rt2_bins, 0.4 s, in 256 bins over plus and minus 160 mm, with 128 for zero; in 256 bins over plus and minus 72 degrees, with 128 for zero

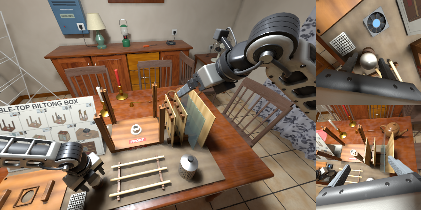R 459 -104 395, 53 31 -79, 50 -87 0, 110. L 284 269 60, 0 -1 -100, 86 -51 1, 61. Base. Camera 124 4 608, 76 4 -65, 5 -100 0

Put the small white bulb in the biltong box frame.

0 128 128 128 128 128 128 0 128 128 128 128 128 128 127 128 128 128
